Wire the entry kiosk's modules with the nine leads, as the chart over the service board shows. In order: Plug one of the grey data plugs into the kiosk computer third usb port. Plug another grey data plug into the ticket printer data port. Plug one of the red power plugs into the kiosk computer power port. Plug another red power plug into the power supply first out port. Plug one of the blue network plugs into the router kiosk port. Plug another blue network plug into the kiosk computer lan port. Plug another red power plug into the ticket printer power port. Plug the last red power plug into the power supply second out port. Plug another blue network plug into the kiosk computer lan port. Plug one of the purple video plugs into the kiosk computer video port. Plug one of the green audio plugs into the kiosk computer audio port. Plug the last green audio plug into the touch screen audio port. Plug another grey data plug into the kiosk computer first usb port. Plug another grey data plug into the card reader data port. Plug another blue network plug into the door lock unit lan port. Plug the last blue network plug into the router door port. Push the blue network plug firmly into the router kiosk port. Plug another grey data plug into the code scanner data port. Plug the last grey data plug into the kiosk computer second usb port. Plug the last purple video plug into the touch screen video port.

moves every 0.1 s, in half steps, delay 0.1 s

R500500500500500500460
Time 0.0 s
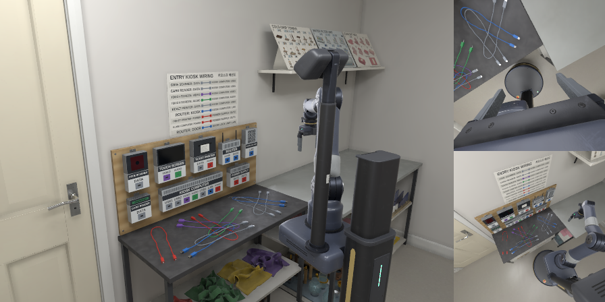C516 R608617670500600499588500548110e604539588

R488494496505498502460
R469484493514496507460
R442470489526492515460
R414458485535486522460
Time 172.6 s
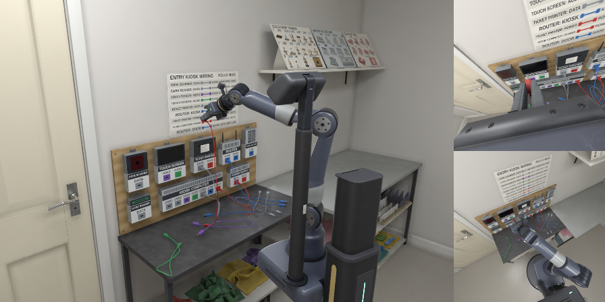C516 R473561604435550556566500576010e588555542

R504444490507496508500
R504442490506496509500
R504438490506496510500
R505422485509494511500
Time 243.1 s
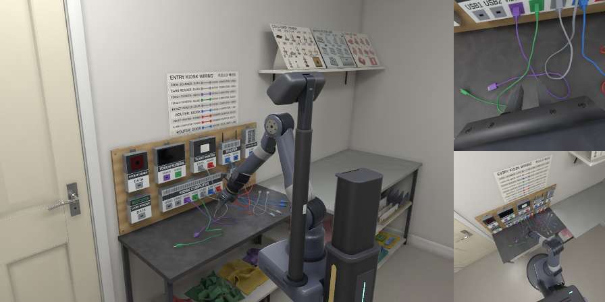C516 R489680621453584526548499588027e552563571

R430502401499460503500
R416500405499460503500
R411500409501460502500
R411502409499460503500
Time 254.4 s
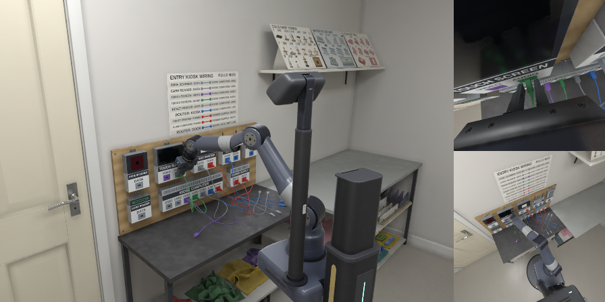C516 R439645651460582542572500569021e530577579

hold
R517492484501500502510
R536486466502500504500
R558480442503504503500
R576480426500508500500
R588484414500514500500
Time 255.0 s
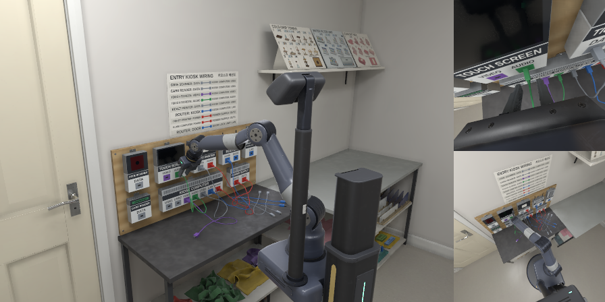C516 R447642641460580544574500567031e541567570

R590492414500522500500
R592498413499526498500
R595502416497528499500
R601508431497536499500
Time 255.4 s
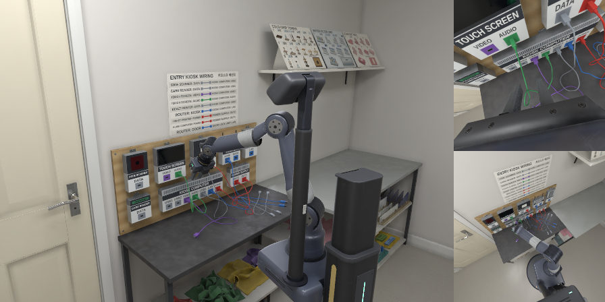C516 R466640623467580550583500555031e556558556

R605514451499546498500
R595520485499552498500
R581526514497556499500
R572530533497558499500
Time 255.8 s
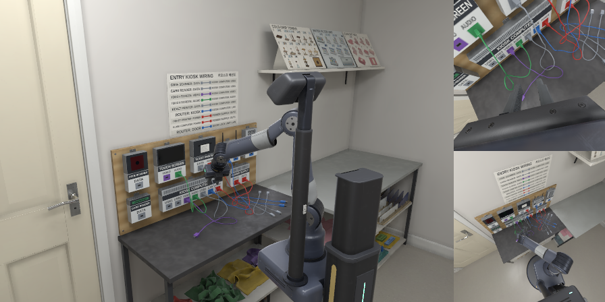C516 R487644615485581557597500524031e564556552

R568530539499558498500
R566530540499558498500
R565530538499556498500
R565530538500556500500
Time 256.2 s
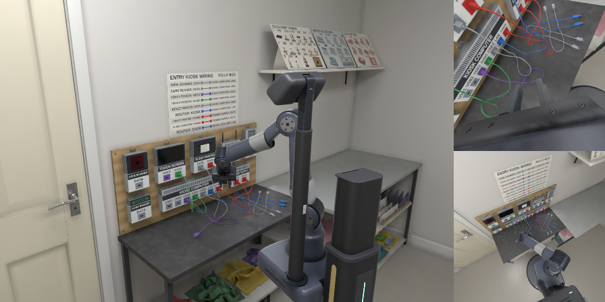C516 R501650623511581557598500481031e558558557

R565528538500556500500
R564528536499556498500
R564530536499556498500
R561530533500556500500
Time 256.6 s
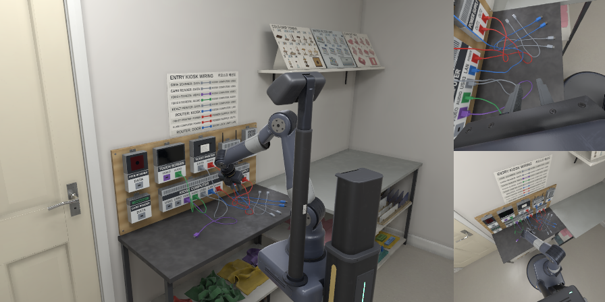C516 R515657631534581547581499442031e552561565

R563530533500556500500
R563528533500556500500
R561528533500556500500
R560530532500554500500
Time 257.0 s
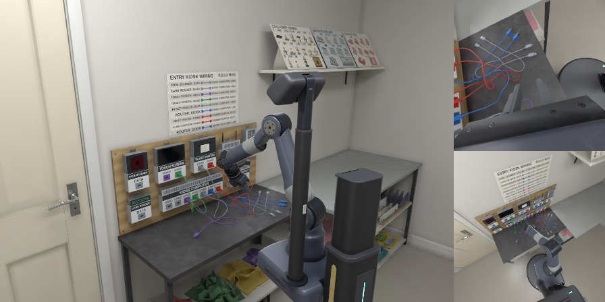C516 R529664638551581528550499413031e548566576

R560530532500554500500
R560528532500556500500
R558528530500556500500
R558528530500556500500
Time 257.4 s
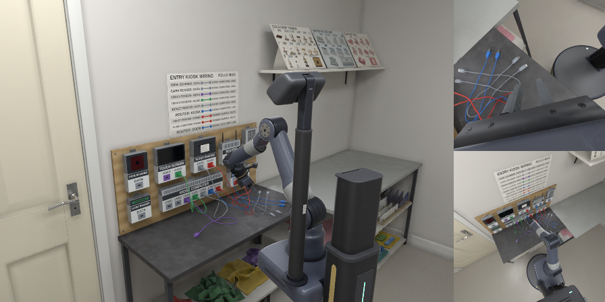C516 R542670645558581505510499400031e548572589

R556528531500554500500
R557530533500554500500
R554530532502556499500
R550536527502556499500
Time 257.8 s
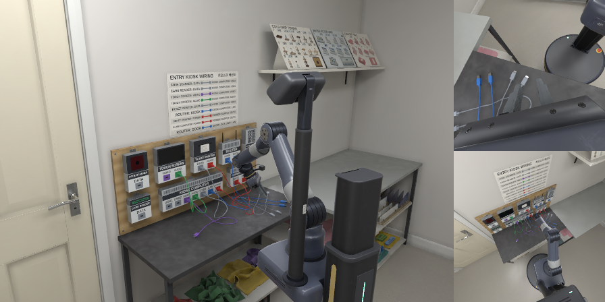C516 R554677652555581481468499405031e552580603

R542542524501554502500
R530556516501554502500
R521566509500552500500
R510560503500540500500
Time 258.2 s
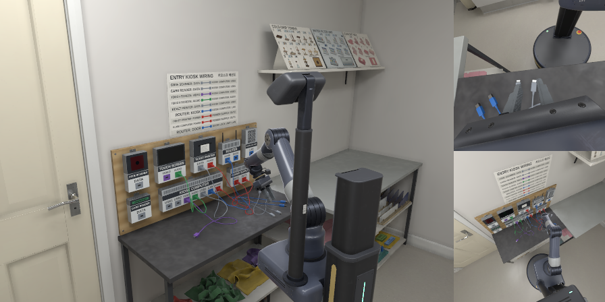C516 R561688656542581460432499426031e557591615

R502544499502526499500
R499522498502514499500
hold
hold
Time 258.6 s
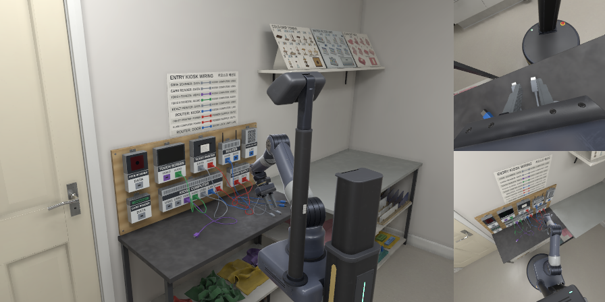C516 R562696656535581454420500440031e559596619

hold
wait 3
R501500497
R501502497
R500510494501504502500
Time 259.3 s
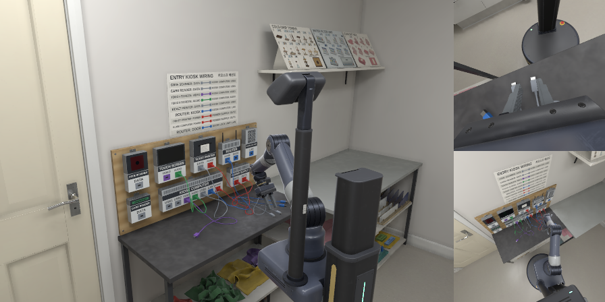C516 R562696656535581454421500439031e559596619

R495522489501508502500
R497532486501508502500
R499536487501508502500
R501528493
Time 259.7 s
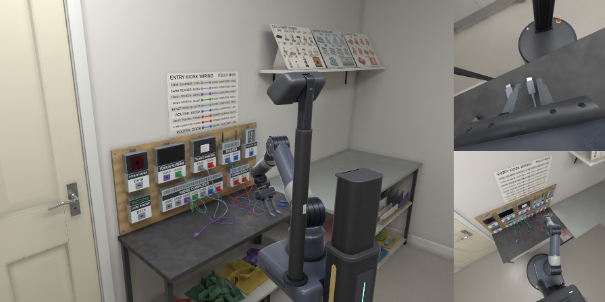C516 R561702654532582452417499444031e559598620

R501516497
R501506497
R501502497
R501502497500500500468
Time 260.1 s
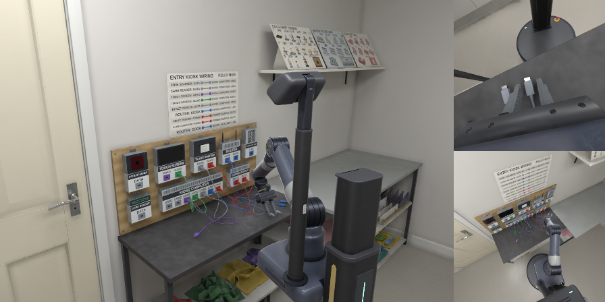C516 R561704654531582452417499444031e559599621

hold
hold
hold
hold
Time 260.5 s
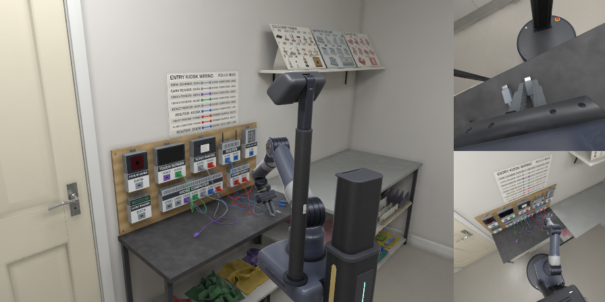C516 R561704654532582453417500444015e559599621

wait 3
R499478498
R498452501499498498500
R502420504499482498500
R505402502500466500500
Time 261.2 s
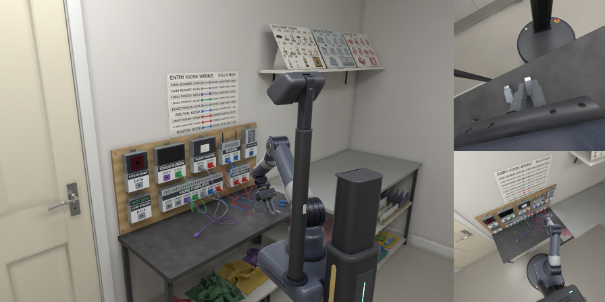C516 R561698654533582453418500443014e558594618

R509394501500454500500
R511398500500448500500
R512400502500444500500
R512402502500444500500
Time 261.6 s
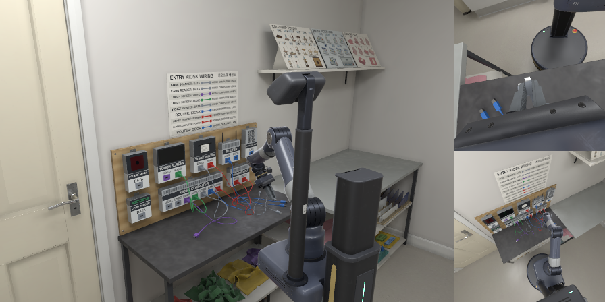C516 R563676655547582468443500418014e558580604

R510402503500446500500
R510402503500446500500
R510400503501444497500
R507400501501444497500
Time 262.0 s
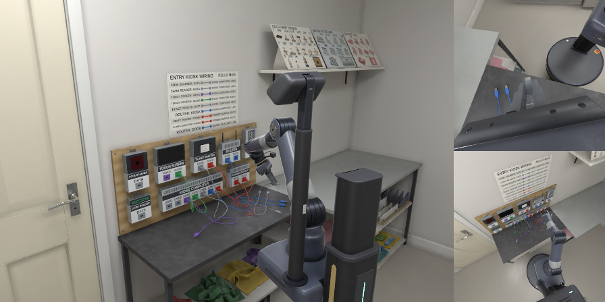C516 R565654656556583490482500402014e561568589

R508396503501446497500
R509394505500446496500
R509394505501446491500
R507392508504444490500
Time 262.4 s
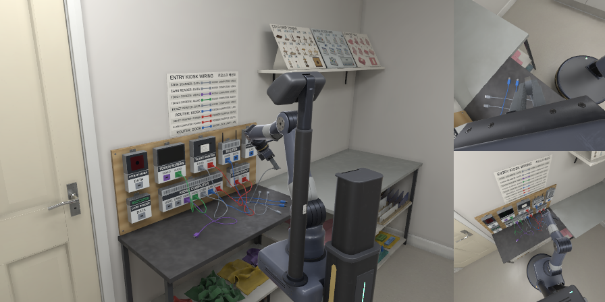C516 R566632657557581514523500403014e566560573

R506390509506446489500
R506388510507448486500
R507386512511448485500
R505388513515448483500
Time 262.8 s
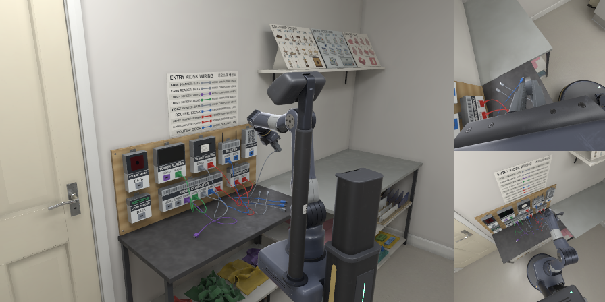C516 R567608659554574540560500420014e573556558

R503388512516450485500
R502392510516452487500
R502402510516456491500
R501414508515460494500
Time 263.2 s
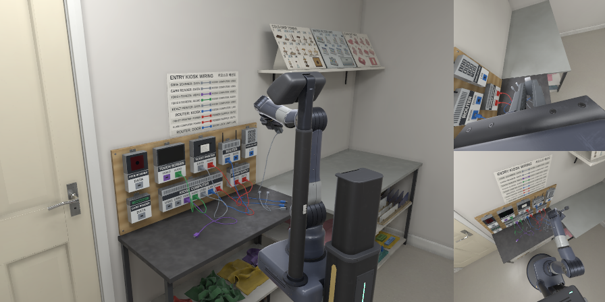C516 R568584662541563566585500448014e579555545

R500426506513468495500
R500436504513472495500
R500446504511476495500
R500450504510478498500
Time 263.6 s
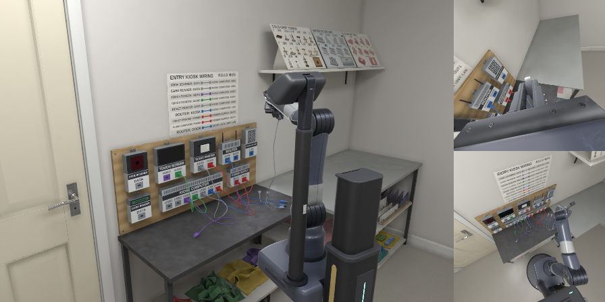C516 R567569663526555579595500469014e581555539

R500454504508480499500
R499454503508480499500
R499454503508480499500
R499454503508478499500
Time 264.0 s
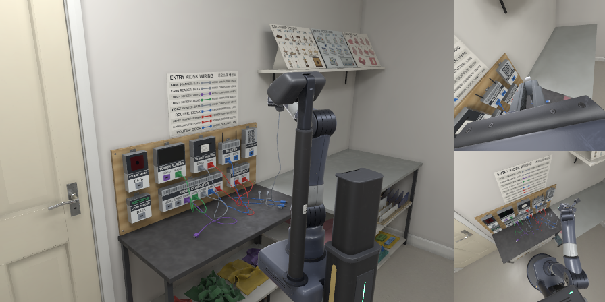C516 R567559664513550586599500485014e581555536

R499452503508478499500
R499452503511480500500
R499448503511478500500
R499438503511472500500
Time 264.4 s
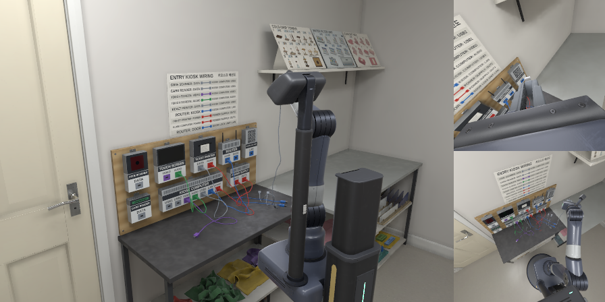C516 R566549665499544590600500501014e581555535

R497422503513464501500
R495408504517458504500
R494400502517456506500
R494398500519454505500
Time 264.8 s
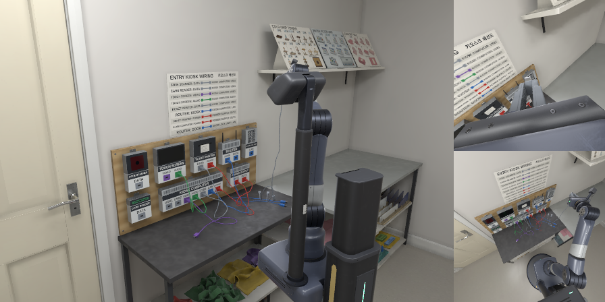C516 R566531665474534590596501528014e579555542

R496418500516462507500
R497444499510474504500
R497472499505486502500
hold
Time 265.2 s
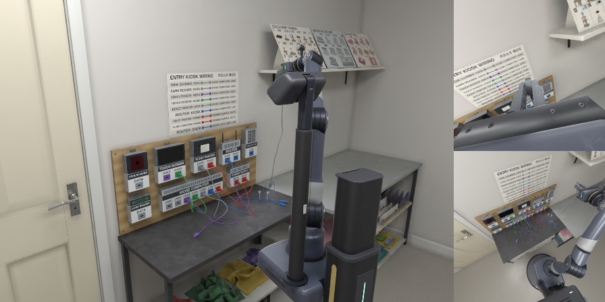C516 R565515666452525584587500550014e581555553

R498500501501500502500
R500500500
hold
hold
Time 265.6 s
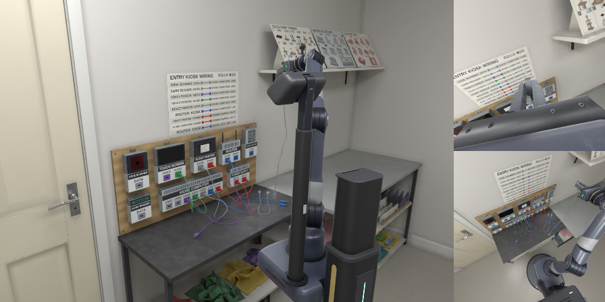C516 R565515666451524584586500551014e580555553

hold
hold
R500500500
R499502503
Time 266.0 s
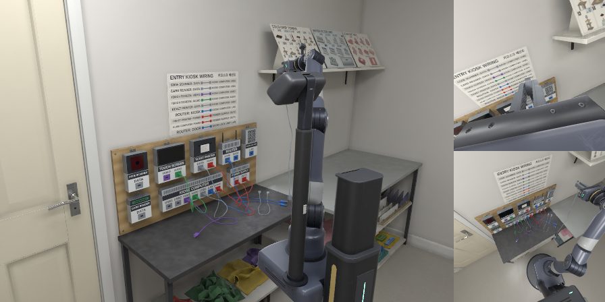C516 R565515666451524584586500551014e580555553

hold
R498500501
hold
hold
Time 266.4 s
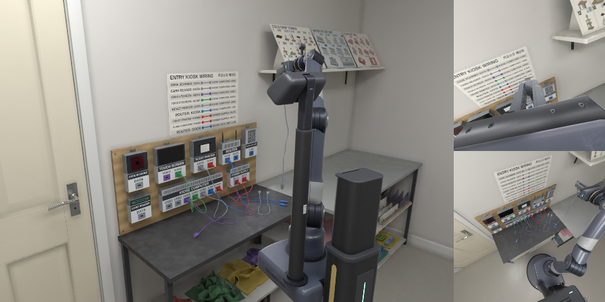C516 R564515666451524584586500551014e580555553

hold
hold
hold
hold
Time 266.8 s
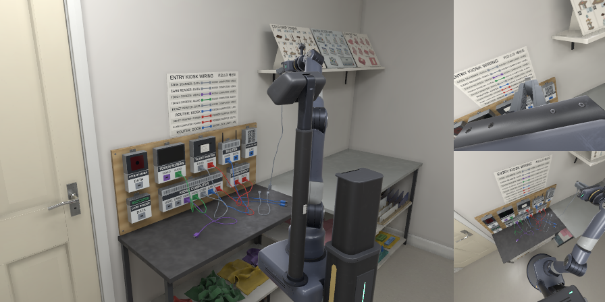C516 R564515666451524584586500551014e580555553

hold
hold
hold
R481500486500498500500
